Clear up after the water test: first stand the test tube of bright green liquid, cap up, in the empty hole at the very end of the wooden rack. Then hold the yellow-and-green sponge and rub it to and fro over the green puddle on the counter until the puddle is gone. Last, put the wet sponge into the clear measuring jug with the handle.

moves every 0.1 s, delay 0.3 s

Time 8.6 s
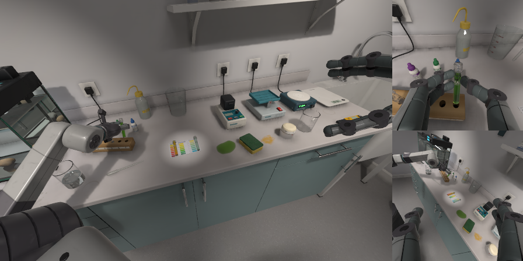C540 R559534318428545552539464585126t500425646i512574647m488574647e632574225 L406602391497548588600499503008t500513644i512487645m488487645e374602256

L501511499496501501500
L501512499
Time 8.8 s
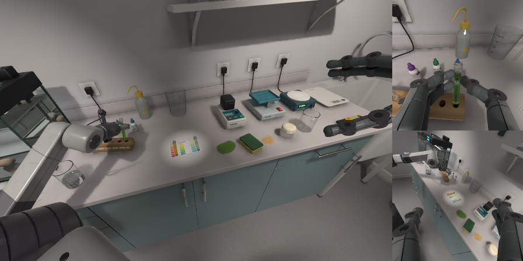C540 R559534318428545552539464585126t500425646i512574647m488574647e632574225 L406602391497548588600499503008t500513644i512487645m488487645e374602256

L501510498
L500508498
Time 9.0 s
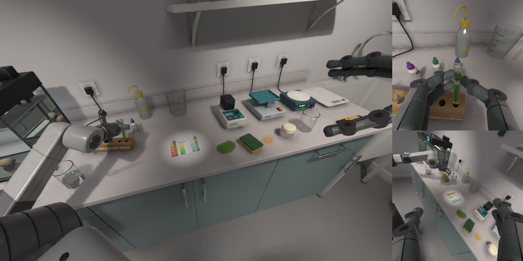C540 R559534318428545552539464585126t500425646i512574647m488574647e632574225 L406603391498549587600499503008t500513644i512487645m488487645e374602256

L500505499
L500502499502500500500
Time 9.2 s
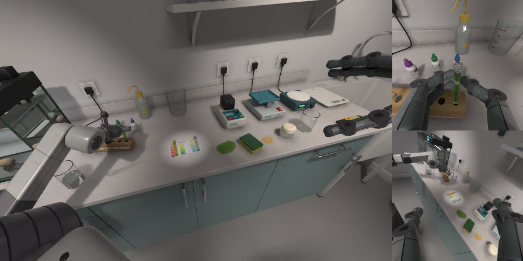C540 R559534318428545552539464585126t500425646i512574647m488574647e632574225 L406606391498551586600500502008t500513644i512487645m488487645e373601256

L500500499505500500500
L500500496509500500500
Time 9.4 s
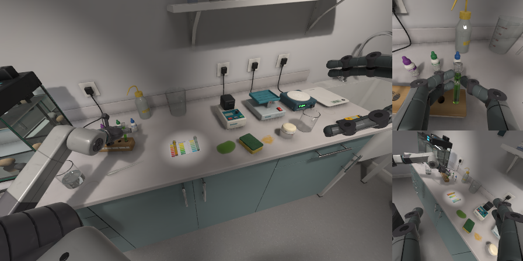C540 R559534318428545552539464585126t500425646i512574647m488574647e632574225 L406608390498551586600500502008t500513644i512487645m488487645e374602255

L501500493513500500500
L500502490517500500500
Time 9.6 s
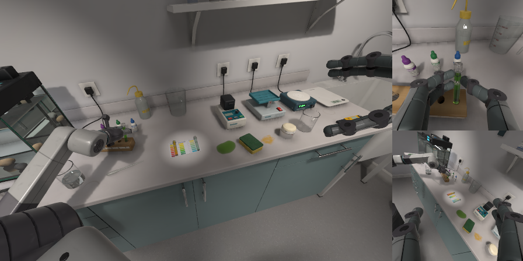C540 R559534318428545552539464585126t500425646i512574647m488574647e632574225 L406609391498550587600500503008t500513644i512487645m488487645e374602255

L500503489518500501500
L500506489517500501500t500491497i500508498m500507498e527518470
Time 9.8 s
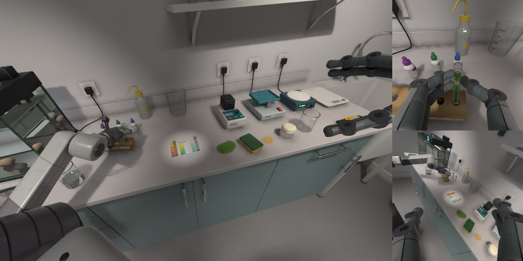C540 R559534318428545552539464585126t500425646i512574647m488574647e632574225 L406609390498544590600500503008t500513644i512487645m488487645e376604252

L501507491514500500500e528519476
L500510493511500500500e525516483
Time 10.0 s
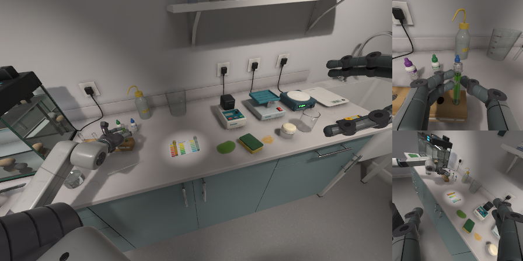C540 R559534318428545552539464585126t500425646i512574647m488574647e632574225 L406609388498532595600500503008t500513644i512487645m488487645e379607246

L500511495507500500500i500509496m500509497e518511489
L500509497e511507494
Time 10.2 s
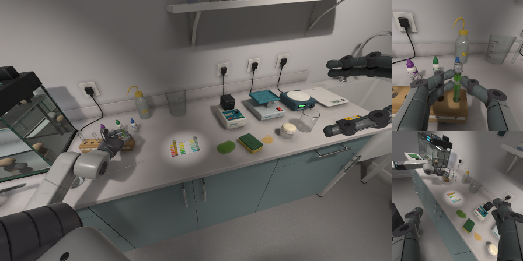C540 R559534318428545552539464585126t500425646i512574647m488574647e632574225 L406611387497521598600501503008t500512644i512487646m488487646e385610240

L500506497502500500500e508505497
L500502498e504503499
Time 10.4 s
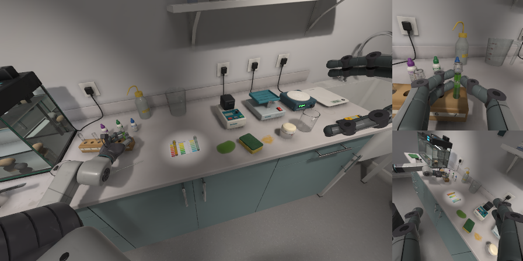C540 R559534318428545552539464585126t500425646i512574647m488574647e632574225 L406612386497516599600500503008t500512644i512487646m488487646e390614236

Le502501500
Lt500490496i500508497
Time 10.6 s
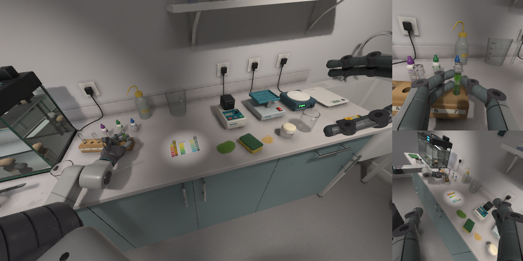C540 R559534318428545552539464585126t500425646i512574647m488574647e632574225 L406614385497513599600500503008t500513644i512488646m488488646e393615234

hold
hold
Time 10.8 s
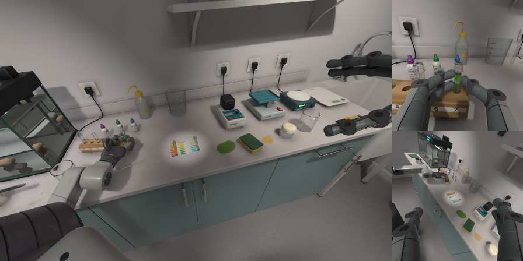C540 R559534318428545552539464585126t500425646i512574647m488574647e632574225 L406615385497512599600501503008t500513644i512488646m488488646e394616234

hold
L500499499
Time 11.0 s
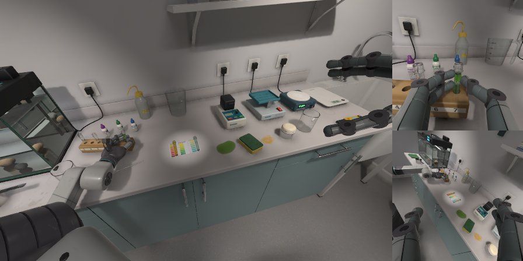C540 R559534318428545552539464585126t500425646i512574647m488574647e632574225 L406615385497512599600501503008t500513644i512488646m488488646e394616234

L499499500
hold
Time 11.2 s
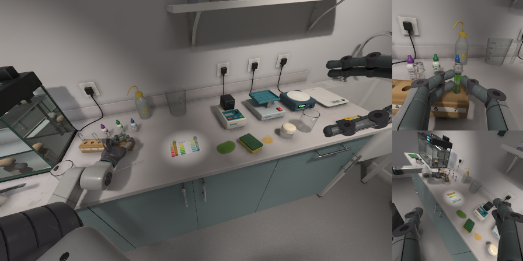C540 R559534318428545552539464585126t500425646i512574647m488574647e632574225 L406615385497512599600501503008t500513644i512488646m488488646e394616234

hold
hold
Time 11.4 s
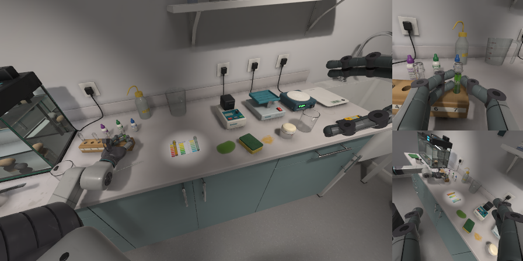C540 R559534318428545552539464585126t500425646i512574647m488574647e632574225 L406616385497512599600500503008t500513644i512488646m488488646e394616234

Lt500495498i500504499m500504499
Lt500501500i500501500m500501500
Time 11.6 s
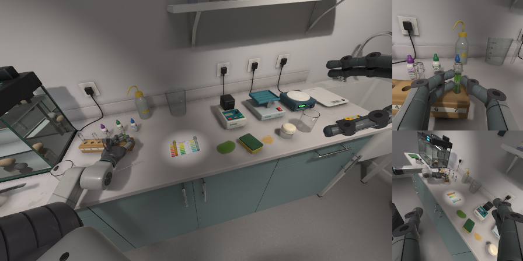C540 R559534318428545552539464585126t500425646i512574647m488574647e632574225 L406616385497512599600500503008t500513644i512488646m488488646e394616234

Li500499500m500499500
Lt500502500i500498500m500498500
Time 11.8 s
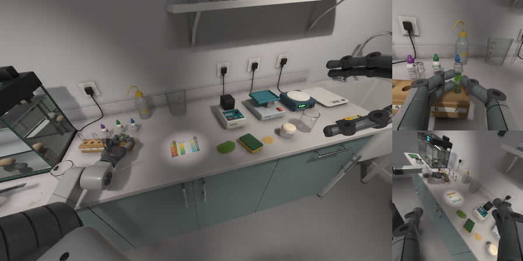C540 R559534318428545552539464585126t500425646i512574647m488574647e632574225 L406616385497512599600500503008t500513644i512488646m488488646e394616234

Lt500502500i500497500m500497500
Lt500502500i500497500m500497500
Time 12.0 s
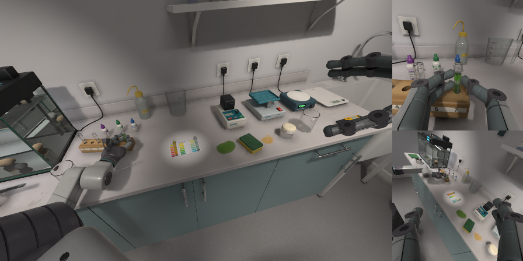C540 R559534318428545552539464585126t500425646i512574647m488574647e632574225 L406616385497512599600500503010t500514645i512487646m488487646e394616234

Lt500505500i500495500m500495500
Lt500505500i500495500m500495500
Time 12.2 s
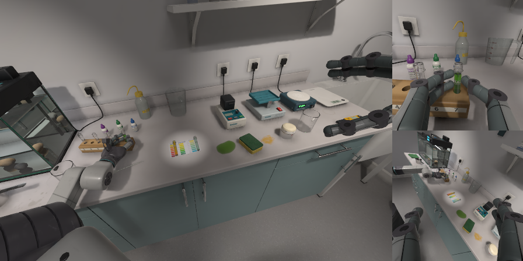C540 R559534318428545552539464585126t500425646i512574647m488574647e632574225 L406616385497512599600500503012t500515645i512486646m488486646e394616234

hold
Lt500503501m500497500
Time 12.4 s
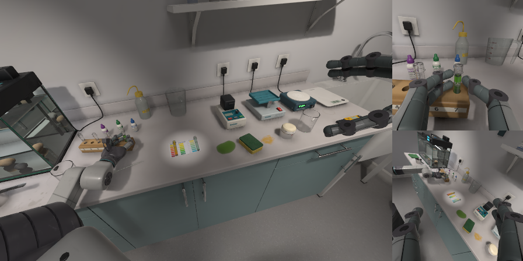C540 R559534318428545552539464585126t500425646i512574647m488574647e632574225 L406616385497512599600500503014t500516645i512484646m488485646e394616234

L501494492498500500500e502500495
L501486481495500499500e505498487
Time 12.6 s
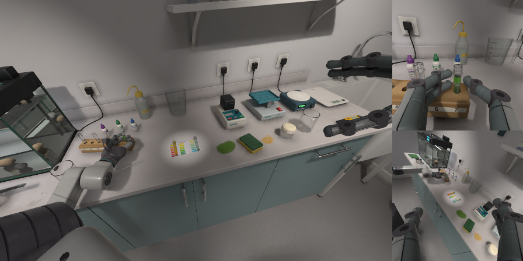C540 R559534318428545552539464585126t500425646i512574647m488574647e632574225 L406616385497512599600500503022t500520645i512481646m488481646e394616234

L510479476490501499500e504498488
L525476480485503499500e500501503
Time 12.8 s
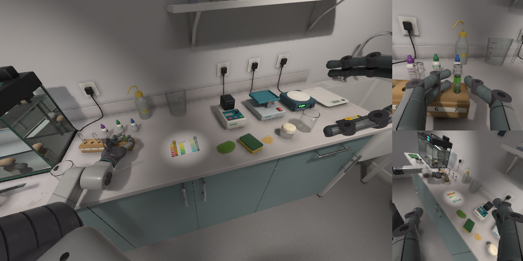C540 R559534318428545552539464585126t500425646i512574647m488574647e632574225 L406616385497512599600500503024t500521645i512480646m488480646e394616234

L539478490481504498500e496508526
L546482499480505498500
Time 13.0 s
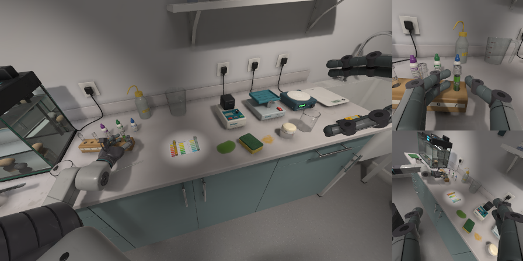C540 R559534318428545552539464585126t500425646i512574647m488574647e632574225 L406612381497517599600500503025t500522646i512480646m488479646e395615231

L549485505480505498500e480505565
L549487506480505498500e477498577
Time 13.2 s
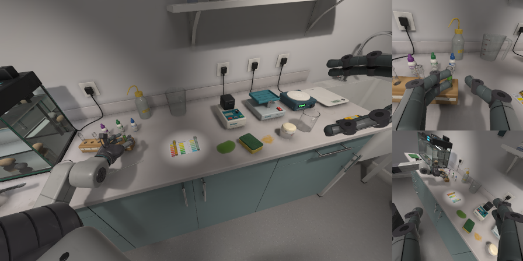C540 R559534318428545552539464585126t500425646i512574647m488574647e632574225 L413608378500528596600499500026t500522646i512479646m488479646e395615231

L551486506479505498500e481492586
L552486505479505498500e490486591
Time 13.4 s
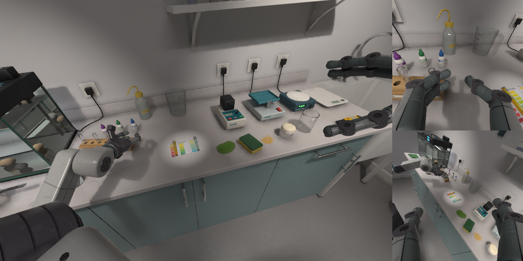C540 R559534318428545552539464585126t500425646i512574647m488574647e632574225 L423606378504541591600497497026t500522646i512479646m488479646e393618240

L555487504480504498500e498480592
L555490503482502499500e507477585
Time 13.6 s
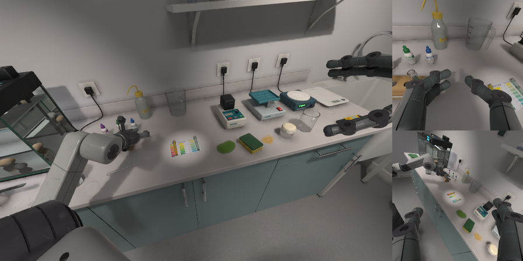C540 R559534318428545552539464585126t500425646i512574647m488574647e632574225 L433603379508553584600495494026t500522646i512479646m488479646e388617254

L557490502484501499500e509468581
L555492499487500499500e507457571
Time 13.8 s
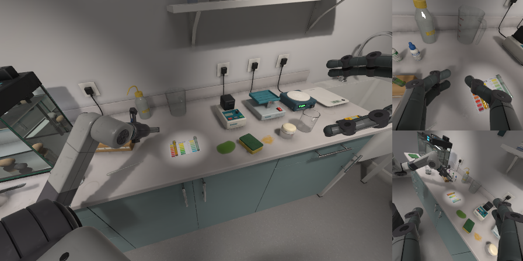C540 R559534318428545552539464585126t500425646i512574647m488574647e632574225 L444601381511565575599492492026t500522646i512479646m488479646e386615272

L552496497489498499500t500504500i500496500m500496500e512460561
L552497496491496500500t500510500i500490500m500490500e531478553
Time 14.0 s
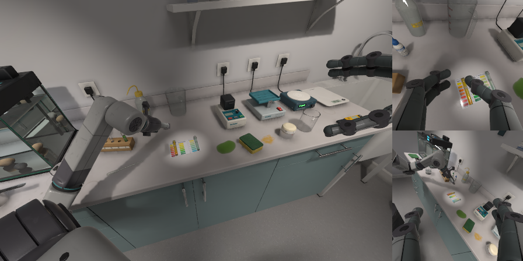C540 R559534318428546552539464585126t500425646i512574647m488574647e632574225 L453600381513571569599491492026t500522646i512479646m488479646e386610290

L555499496493496500500t500515500i500485500m500485500e546493546
L559500494494495500500t500518500i500482500m500482500e550493542
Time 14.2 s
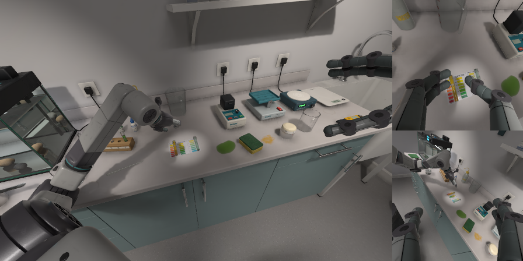C540 R559534318428546552539464585126t500425646i512574647m488574647e632574224 L464599381513578562599490493026t500522646i512479646m488479646e387602304

L560501493496494500500t500518500i500482500m500482500e551488539
L561502491497492501500t500512500i500487500e553485535
